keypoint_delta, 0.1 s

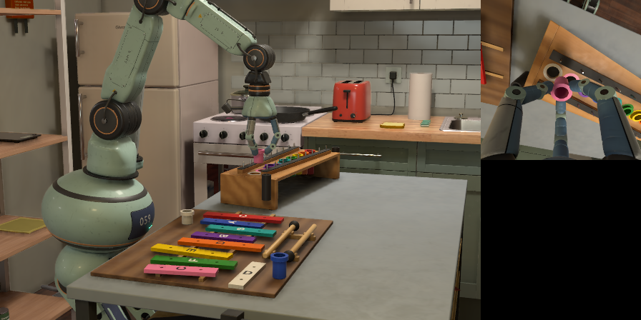R 50 333 1923, 0 100 -1, 51 1 86, 28, tips 0 -21 146, 20 11 146, -18 10 146. Base. Camera 483, 0 19 98, 100 1 0

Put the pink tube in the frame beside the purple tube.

R514504523510501515495499490t500508497i489494495m510494495 B500500500
